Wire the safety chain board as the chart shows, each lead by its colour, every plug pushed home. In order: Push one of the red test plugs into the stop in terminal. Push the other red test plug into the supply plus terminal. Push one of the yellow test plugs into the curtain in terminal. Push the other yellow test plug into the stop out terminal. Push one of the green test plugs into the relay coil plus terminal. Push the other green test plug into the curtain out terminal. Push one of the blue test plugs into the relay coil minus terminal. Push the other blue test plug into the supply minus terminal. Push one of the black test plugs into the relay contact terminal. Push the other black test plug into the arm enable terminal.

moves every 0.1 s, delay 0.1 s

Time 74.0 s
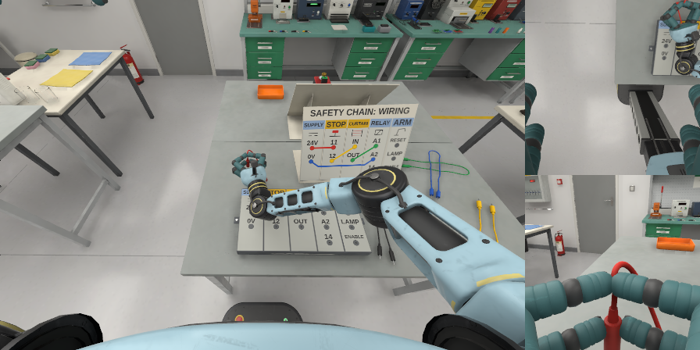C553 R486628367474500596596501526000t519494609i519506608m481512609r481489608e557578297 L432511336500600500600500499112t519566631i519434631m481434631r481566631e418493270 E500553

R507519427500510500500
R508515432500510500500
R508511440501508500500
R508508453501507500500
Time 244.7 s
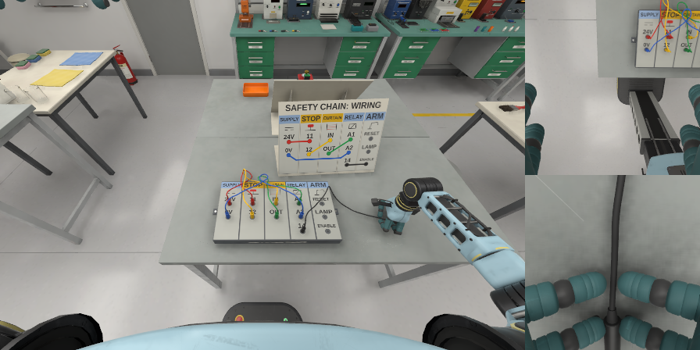C553 R613668325501600500524499597005t519489609i519511609m481512609r481487609e610590251 L432512336500600500600500499112t519566631i519434631m481434631r481566631e417493271 E500553

R500502499t500505500i500495500m500501500r500499500
Rt500501500i500499500m500499500r500501500
Rt500502498i500496497m500495498r500505498
R500502499t500504496i500492494m500492495r500508495
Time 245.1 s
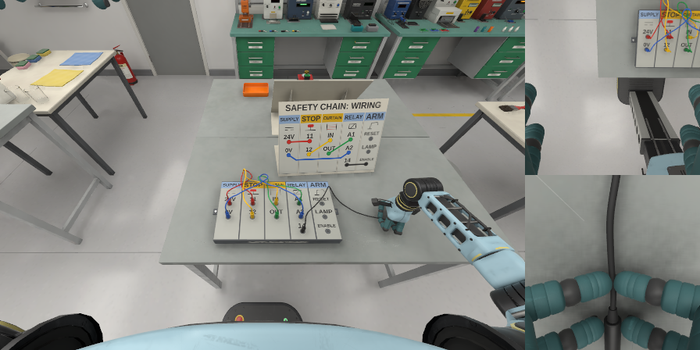C553 R613668325500600501524499597000t519492610i519509610m481514609r481486609e610590252 L432512336500600500600500499112t519566631i519434631m481434631r481566631e417493271 E500553

Rt500506495i500491493m500490494r500509494
Rt500506496
hold
Rm500492495
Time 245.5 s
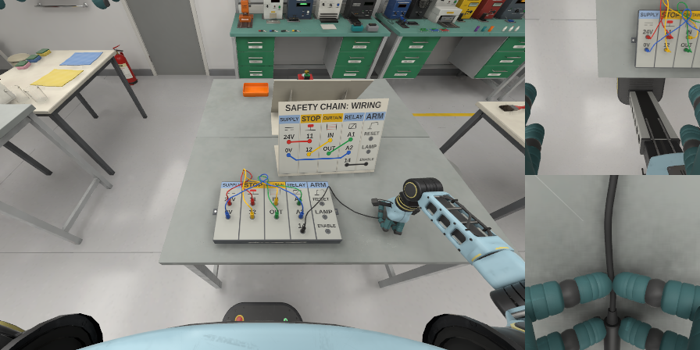C553 R612669325500600500524499597000t519492608i519508608m481511608r481488608e610591251 L432512336500600500600500499112t519566631i519434631m481434631r481566631e417493270 E500553

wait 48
Ri500492495
hold
hold
hold
hold
hold
hold
hold
hold
hold
hold
hold
hold
hold
hold
hold
hold
hold
hold
hold
hold
hold
hold
hold
R500493498i500491494m500491494r500509494
R500487498500501501500t500506496i500490494
R501481498501504503500
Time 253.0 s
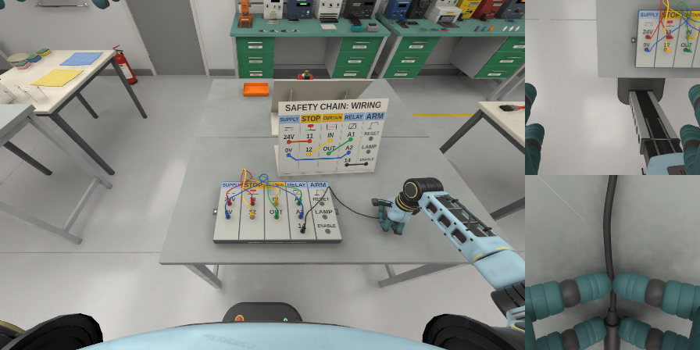C553 R612668324500600500524500597000t519492608i519508608m481511608r481488608e610590251 L432512336500600500600500499112t519566631i519434631m481434631r481566631e417493270 E500553

R500475498502509506500
R495459498504517511500
R487443499506524517500
R476438503510529522500i500491493
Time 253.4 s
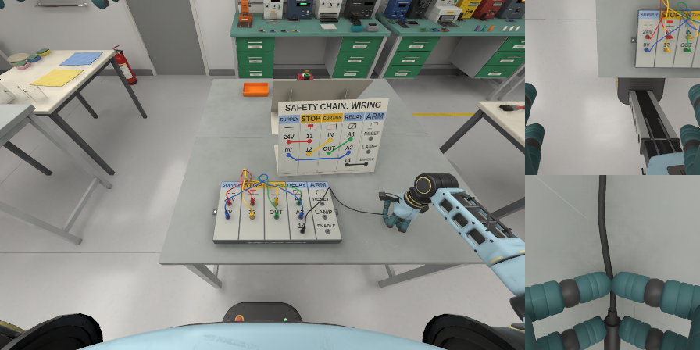C553 R612658324493600504536499593000t519492609i519507608m481511608r481488608e613587248 L432512336500600500600500499112t519566631i519434631m481434631r481566631e417493270 E500553

R464442505513530525500
R454451507516529526500
R448459507519528525500
R445465505522528525500
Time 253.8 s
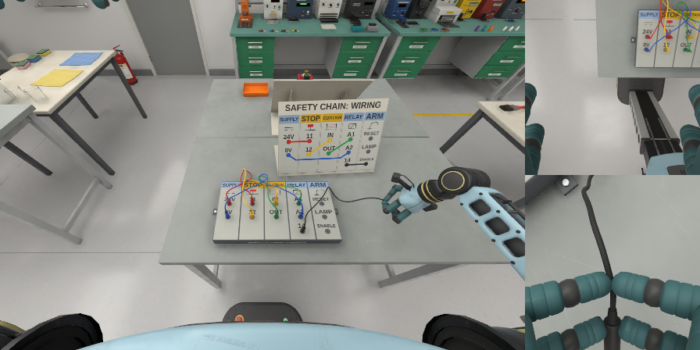C553 R600641327472593525564499577000t519492609i519507608m481511608r481488608e617583238 L432512336500600500600500499112t519566631i519434631m481434631r481566631e417493270 E500553

R445469502525527523500
R446473498527527522500
R447476495530526520500
R448480492532525518500
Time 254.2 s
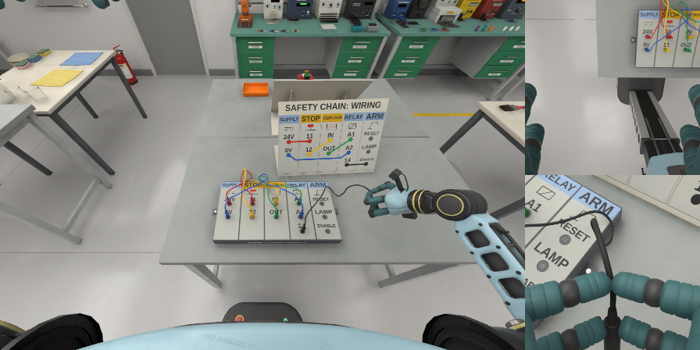C553 R582631329464573558584500554000t519492609i519507608m481511608r481488608e610591223 L432512336500600500600500499112t519566631i519434631m481434631r481566631e417493270 E500553

R449485489534524516500
R451494484536522515500
R453504480537521513500
R460517476535518510500
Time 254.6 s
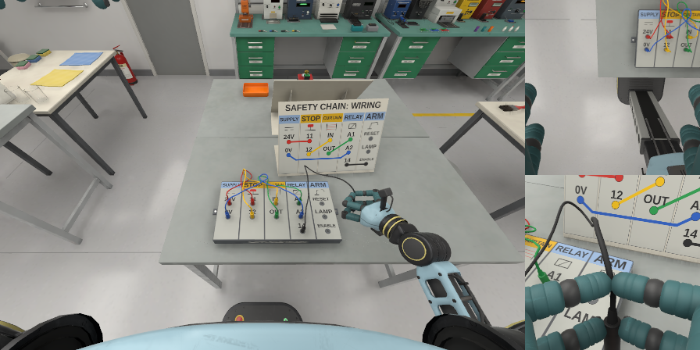C553 R566627327472540587595500530000t519492609i519507608m481511608r481488608e588602204 L432512336500600500600500499112t519566631i519434631m481434631r481566631e417493271 E500553

R468528472531515507500
R478531473525511505500
R486528477518507503500t500506496
R492518485511504502500
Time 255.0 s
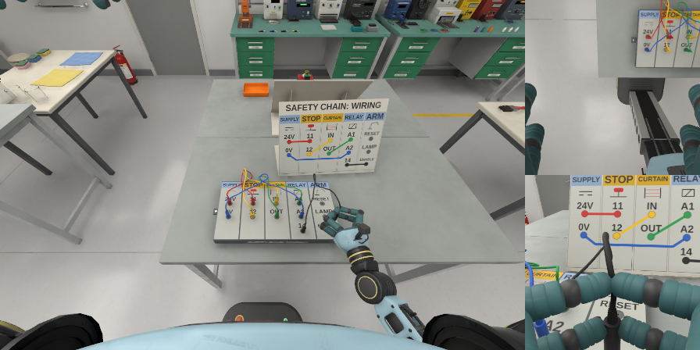C553 R556634320486507599599500514000t519493608i519506608m481511608r481488608e584600198 L432512337500600500600500499112t519566631i519434631m481434631r481566631e417493271 E500553

hold
Rr500510494
hold
hold
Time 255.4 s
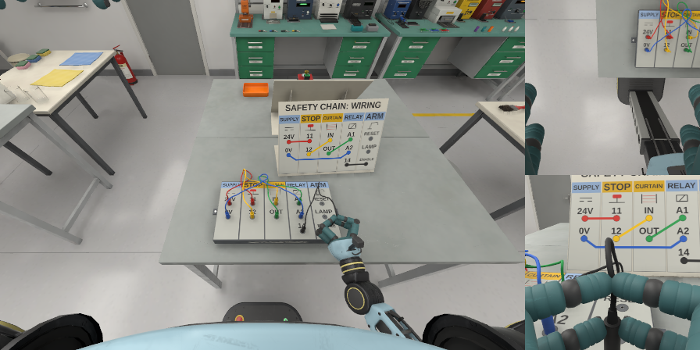C553 R554637317488500599599500512000t519493608i519506608m481511608r481488608e585600200 L432512336500600500600500499112t519566631i519434631m481434631r481566631e417493271 E500553

hold
Rm500490493
hold
R501499498
hold
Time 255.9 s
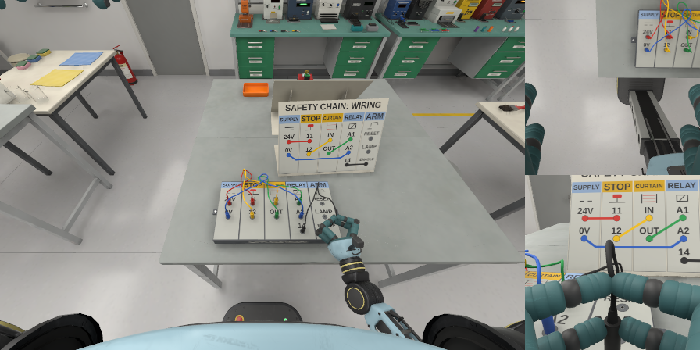C553 R554638317488500599599500512000t519493608i519506608m481511608r481489608e585600200 L432512336500600500600500499112t519566631i519434631m481434631r481566631e417493271 E500553

hold
hold
R500505497501500499500t500507495i500490493m500488492r500511492
R500509495501499498500t500509493i500487490m500485489r500514489
R500512495i500486489m500485488r500515488
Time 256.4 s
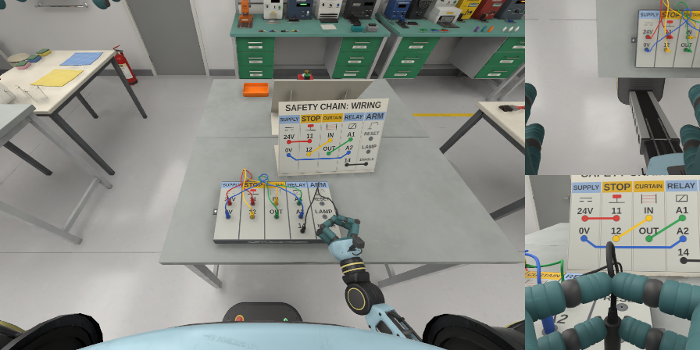C553 R554638317488500599599500512000t519493608i519506608m481511608r481489608e586600200 L432512336500600500600500499112t519566631i519434631m481434631r481566631e417493271 E500553

R500513495500500498500
R500511496t500509493m500485488
R500509497
R500507498
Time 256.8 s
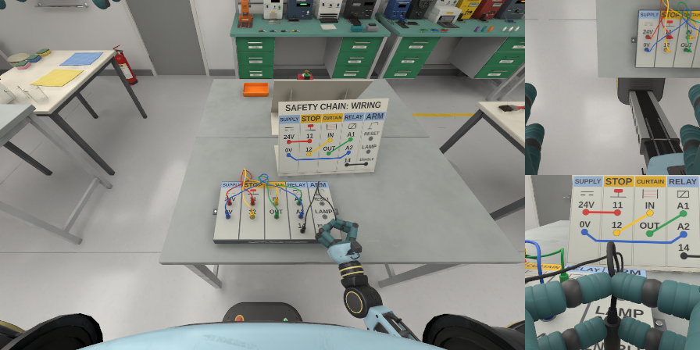C553 R554642315488500599599498512000t519494608i519505607m481511608r481489608e586601201 L432512336500600500600500499112t519566631i519434631m481434631r481566631e417493271 E500553

R500506499
R500506499
R500505499
R500505499
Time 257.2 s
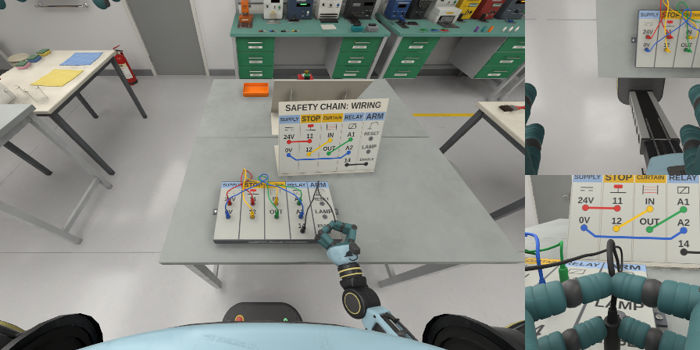C553 R554644315488500599599498512000t519494608i519505607m481511608r481489608e586601202 L432512336500600500600500499112t519566631i519434631m481434631r481566631e417493271 E500553

R500506499
R500507499
R500509499
R501509499
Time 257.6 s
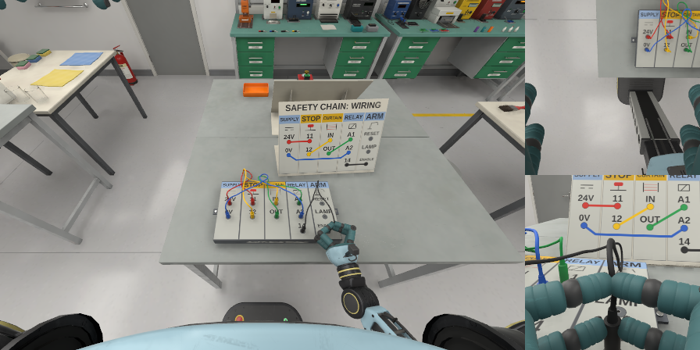C553 R554646315488500599599498512000t519494608i519505607m481511608r481489608e586602203 L432512337500600500600500499112t519566631i519434631m481434631r481566631e417493271 E500553

R501509499
R500509499
R500510499
hold
